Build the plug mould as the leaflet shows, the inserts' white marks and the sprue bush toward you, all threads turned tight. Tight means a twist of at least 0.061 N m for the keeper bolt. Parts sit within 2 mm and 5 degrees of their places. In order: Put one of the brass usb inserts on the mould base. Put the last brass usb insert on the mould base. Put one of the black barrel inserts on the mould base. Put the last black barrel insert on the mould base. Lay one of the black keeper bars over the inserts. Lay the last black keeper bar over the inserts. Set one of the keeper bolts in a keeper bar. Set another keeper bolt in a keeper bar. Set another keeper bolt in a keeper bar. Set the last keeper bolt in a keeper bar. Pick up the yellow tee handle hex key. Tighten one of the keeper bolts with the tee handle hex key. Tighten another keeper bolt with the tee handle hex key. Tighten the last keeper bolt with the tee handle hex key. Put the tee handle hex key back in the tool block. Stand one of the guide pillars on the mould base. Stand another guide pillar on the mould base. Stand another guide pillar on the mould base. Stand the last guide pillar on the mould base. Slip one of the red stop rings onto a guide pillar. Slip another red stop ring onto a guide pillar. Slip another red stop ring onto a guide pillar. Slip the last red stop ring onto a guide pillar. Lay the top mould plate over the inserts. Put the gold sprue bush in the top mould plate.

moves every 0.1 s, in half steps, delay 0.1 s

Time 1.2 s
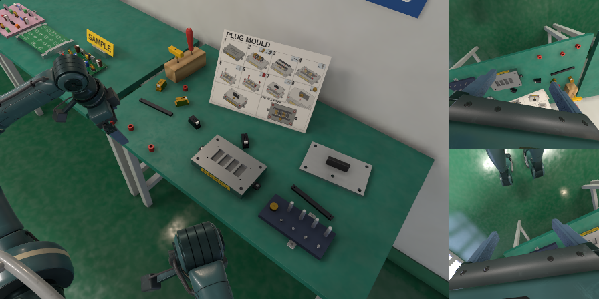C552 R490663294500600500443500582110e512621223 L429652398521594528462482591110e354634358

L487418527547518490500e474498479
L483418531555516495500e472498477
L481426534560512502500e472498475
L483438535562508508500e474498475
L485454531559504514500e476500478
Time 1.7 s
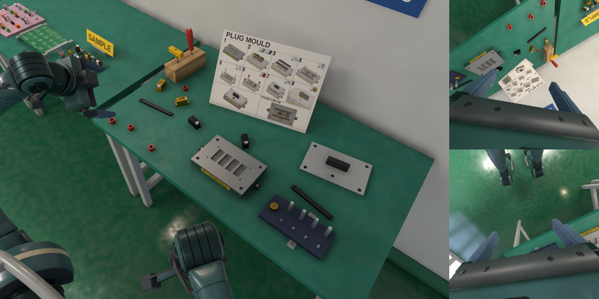C552 R490663294500600500443500582110e512621223 L425631406529568567474438574110e347634352

L489464527559502516500e478502480
L496470520558504520500e478502480
L503474510558508524500e478502478
L510480501558512526500e478504478
L517486490558516526500e476508480
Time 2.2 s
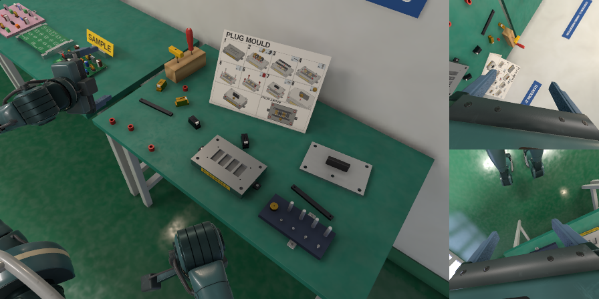C552 R490663294500600500443500582110e512621223 L424623410524528593495405530110e341634346

L526490476558522528500e476510480
L535492465557526530500e474516481
L540494458557532532500e473524483
L545496450557538534500e469534487
L545494446559542536500e470548495
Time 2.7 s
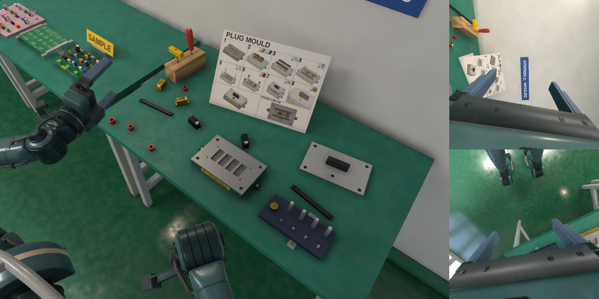C552 R490663294500600501443499582110e512621223 L434622401549487587525407473110e334640341

L545488448563542534500e473562507
L538482457563538532500e482570518
L531482465563534530500e490572525
L529486467568530527500e499568530
L530496465570528527500e507562533
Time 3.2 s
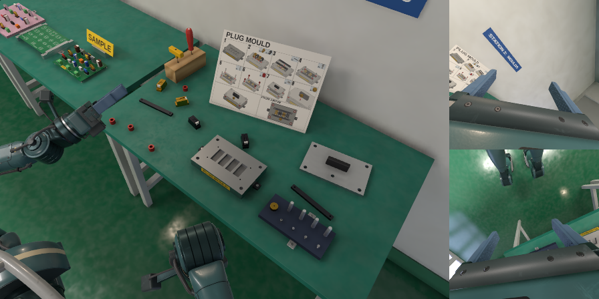C552 R490663294500600501443499582110e512621223 L444618389581466548529452417110e330658346

L534506459574526527500
L537518453578526526500
L539534451580526526500
L539546449582526526500
L537556447582526524500
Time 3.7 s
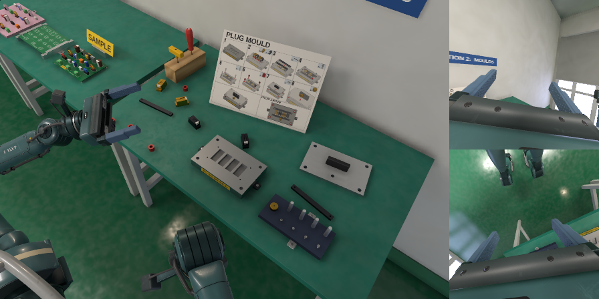C552 R490663294500600501443500582110e512621223 L454626377596473500507528404110e337672357

L535566451582526524500
Re500500502 L530576457582528524500e539508534
L526584462582530524500e541504534
L519586472582530526500e539496532
L510590481580532528500
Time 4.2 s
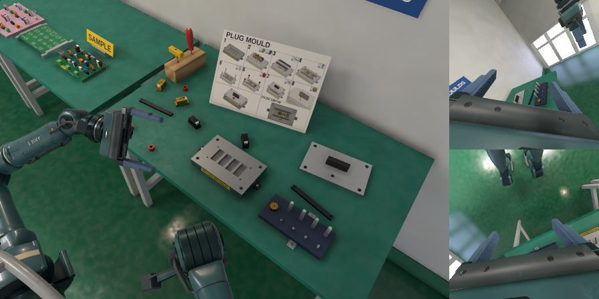C552 R490663294500600500443500582110e511621223 L462647366593512464471585455110e347674366

L501586494576534527500
L491582505572534529500e538482522
L483576514567532531500e535480517
Re500496500 L475568526561532530500e527470513
L469558533555530531500e525466508
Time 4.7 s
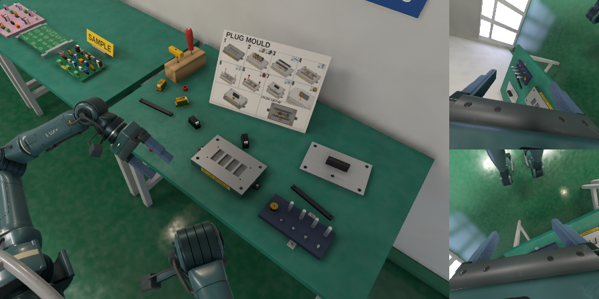C552 R490663294500600500443500582110e512620223 L459668367571558460446581522110e356670372

L455554546561534538500e525462508
L447546553560534542500e524460506
L449528549547526537500e516462502
L452516544535520533500e510468499
L452508542531518531500e512470499
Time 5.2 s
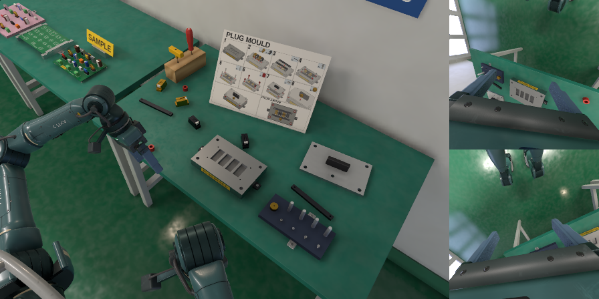C552 R490663294500600500443500582110e511621223 L446678379536591479438540568110e361660373

L452502538527516531500e510474499
L455496534521512528500e506474497
L459492530518510524500e506478497
L461490524514508521500e504482496
L468492519512506519500e504484496
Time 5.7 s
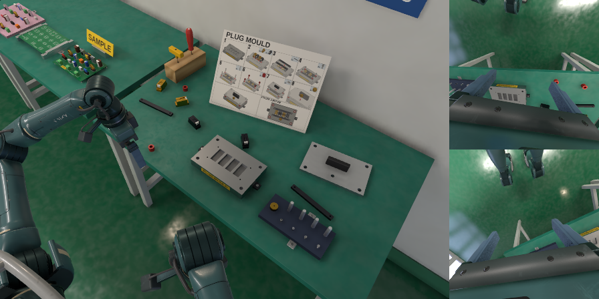C552 R490663294500600500443500582110e511621223 L433677388510599495441510580110e363654372

L474492516511504515500e502486496
L479492512507502513500
L485494507503502508500
L494498503
hold
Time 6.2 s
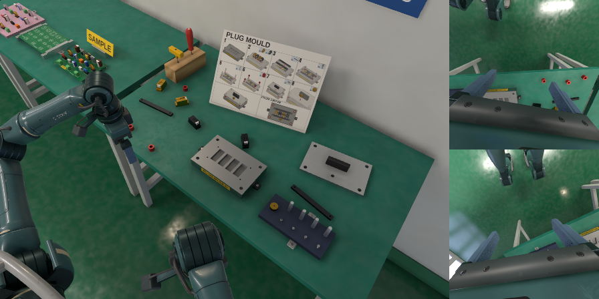C552 R490663294500600501443500582110e511621223 L428675391500600500443500582110e363652372

hold
hold
B503502502
B510506505
B519511509
B528516513
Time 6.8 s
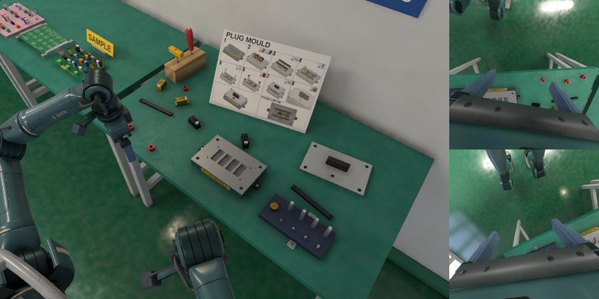C552 R491663297500600501443499582110e514621229 L428675394500600500442500582110e364652375

B535521517
B542525520
B547528522
B551530524
B554533527
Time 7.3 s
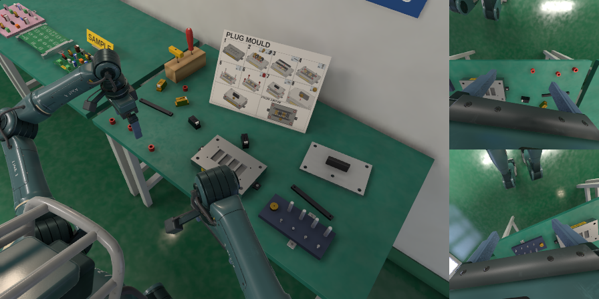C552 R497663326500600501437499577110e526621262 L428675418500600500437500577110e365652396

B556534528
B557534528
B556534527
B554533526
B551531525
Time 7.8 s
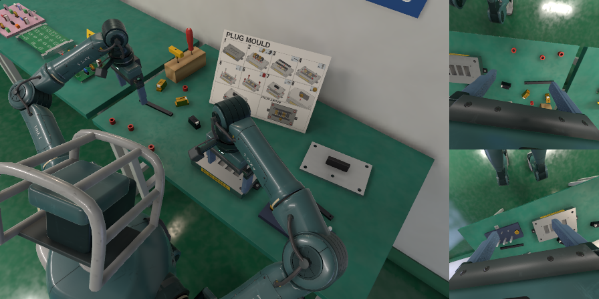C552 R503663369500600500429500570110e539621308 L425675452500600500429500570110e364652424

B547528523
B542525520
B536521517
B529517514
B521513511
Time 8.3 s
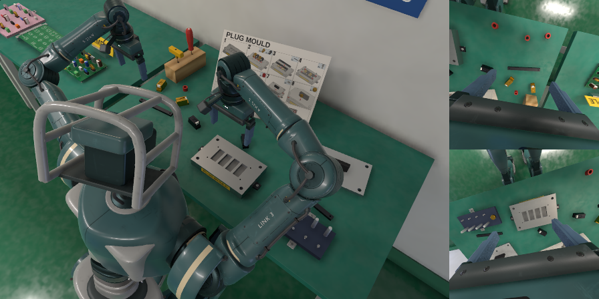C552 R504663401500600500423500564110e544621340 L419675478501600500423501564110e362652443

B512508506
hold
hold
hold
hold
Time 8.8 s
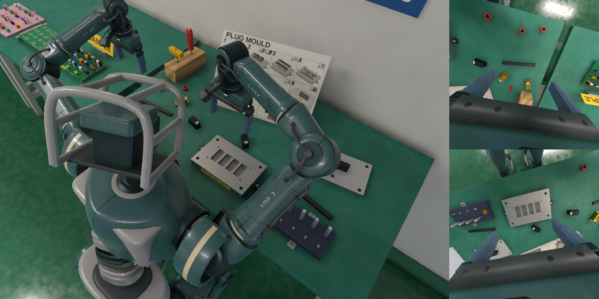C552 R504663406500600500422500563110e545621345 L418675482500600500422500563110e361652446

hold
hold
R502502498 L500502502500498500460
R511508487 L505512513500488500460
R523516472 L509524527500476500460e511506511
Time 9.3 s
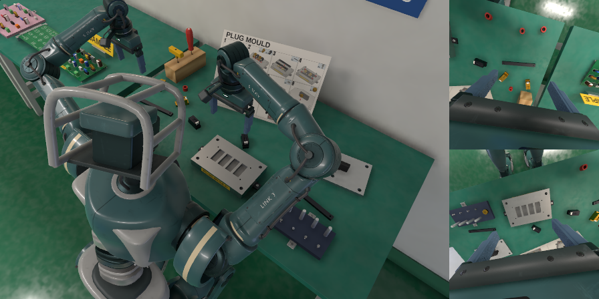C552 R505664405500600500422500563110e546621344 L418676484500600500420500560095e361652446

R541528452 L514534540500458498463
R554538437 L518544548498440498500
R561542428e552532421 L519544550498430498500
R564544422e547536412 L517542550500424498500
R564544422e543546412 L516540546500424498500
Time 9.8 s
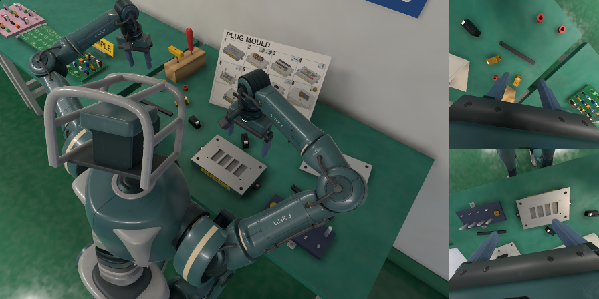C552 R520674388500600501423499563110e559629325 L422687496500600500400500506058e367652450

R566546422498500500500e537552411 L516540544500422498500
R566546424e531556411 L516542546500420498500
R559542427e520558416 L516540546500422498500e530506519
R550536438e511552427 L518542546498424498500
R543528450 L518546548498424498500e538514524
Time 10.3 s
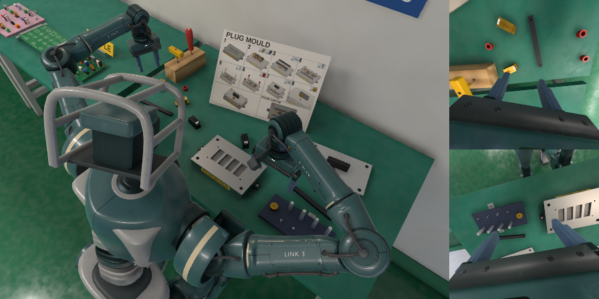C552 R537686368500600501423499563110e567645301 L426699509500600499423500436058e375652455

R531520465 L517546550500428498500e536518522
R518514476 L518550548500436498500
R509506489 L514552538500456500500
L509556527500474500500
L505548515
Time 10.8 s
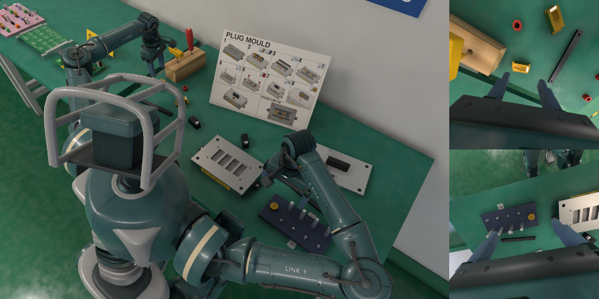C552 R542689363500600500423500563110e567650294 L430713520500600499463499407058e385656461

L501536506
L500518502
L500506500
hold
hold
hold
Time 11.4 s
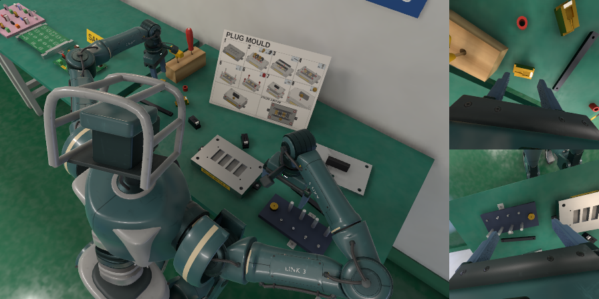C552 R542689363500600500423500563110e567650294 L430718521500600500464500407058e385658461

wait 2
L500516500
L502534500
L502544502500498498500
L500542502
L500534500
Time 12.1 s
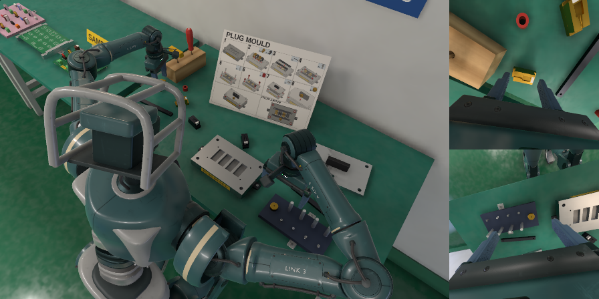C552 R542689363500600500423500563110e567650294 L430726521501600500464500407058e385661462

L500526500
L500514500
hold
hold
L500500500500500500460
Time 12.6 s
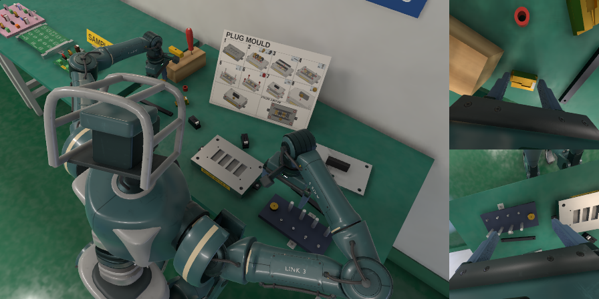C552 R542689363500600500423500563110e567650294 L430730521501600500464500407058e385662462

L500500500500500500460
L500500500500500500460
L500500500500500500460
L500500500500500500490
L500500500500500500490
L500500500500500500490
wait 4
L500476500
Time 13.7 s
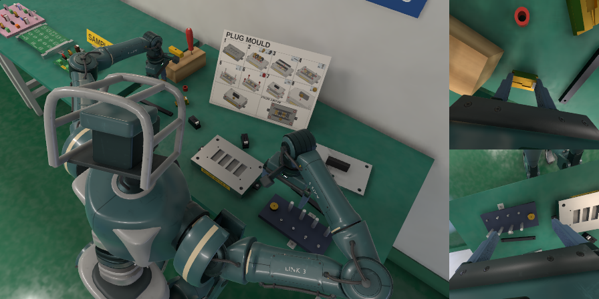C552 R542689363500600500423500563110e567650294 L430730521501600500464500407044e385662462

L502448496e498478496
L507414487e495464491
L515394473e493460489
L531396451500502500500e491460487
L545414428500506502500
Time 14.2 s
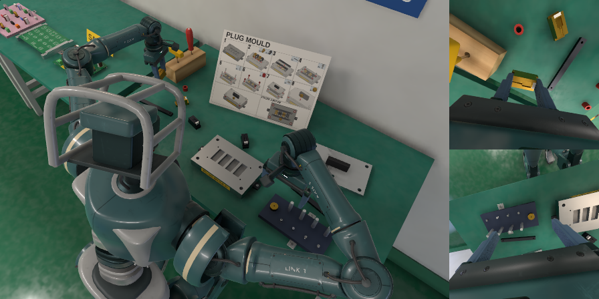C552 R542689363500600500423500563110e567650294 L434708515501600500464500407044e383654459

L557442409500508502500
L564470398500508500500
L567490392500510500500
L569502390498510500500e512482497
L569508390498510498500e524480500
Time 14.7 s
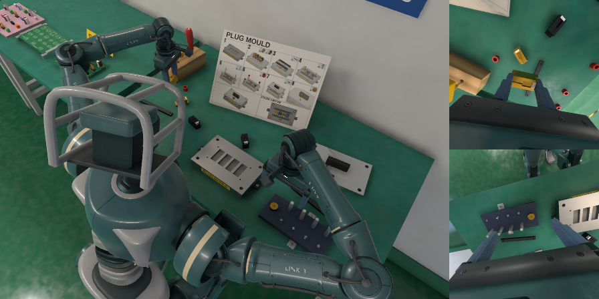C552 R542689363500600500423500563110e567650294 L452700488500600501456501410044e384648458

L569508392498512498500e534482503
L569508392498512500500e544478504
L569510390498512500500e556474503
L569508392500510500500e562472500
L569508390498510500500e575474497
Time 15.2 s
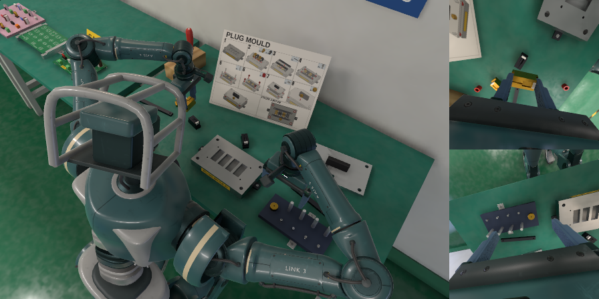C552 R542689363500600500423500563110e567650294 L471703459500600501447501415044e397642458

L569508390498510498500e581474494
L569508392498510498500e588474488
L566508396498510500500e592478483
L562512401498508500500e590484479
L550524422e576494481
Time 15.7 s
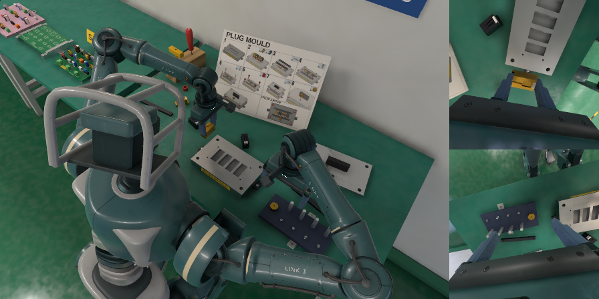C552 R542689363500600500423500563110e567650294 L490705431500600501439501420044e420635455

L536536443498502498500
L519540470
L507534491
L502518498
hold
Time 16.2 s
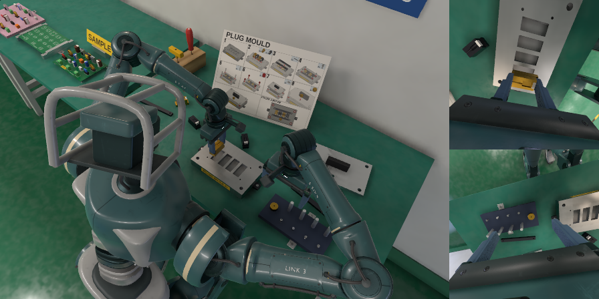C552 R542689363500600500423500563110e567650294 L495714423501600500439501421044e430637454

hold
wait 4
L502512502498500502500
L504526504
L504528502
L502522500
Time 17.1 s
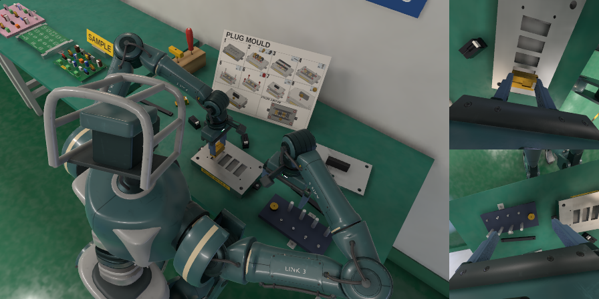C552 R542689363500600500423500563110e567650294 L496718424500600499439499421044e431640454

L500512500
hold
hold
hold
L500500500
L500504500
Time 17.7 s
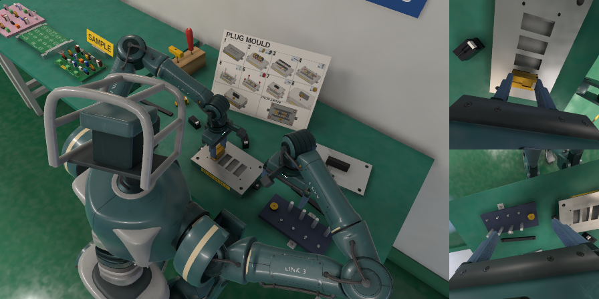C552 R542689363500600500423500563110e567650294 L496721424500600499439500421044e432641455

L500506500
L500508500
L500508500
L500508500
L500508500
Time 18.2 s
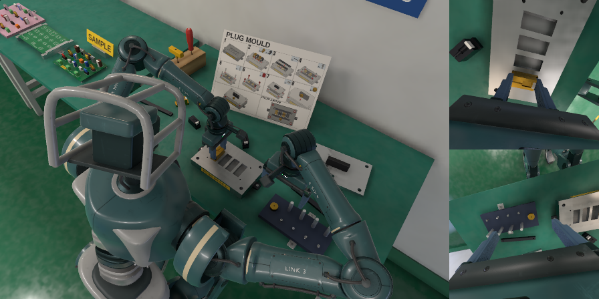C552 R542689363500600500423500563110e567650294 L496723424500600499439500421044e432642455

L500508500
L500504500
hold
L500500500498500500500
hold
hold
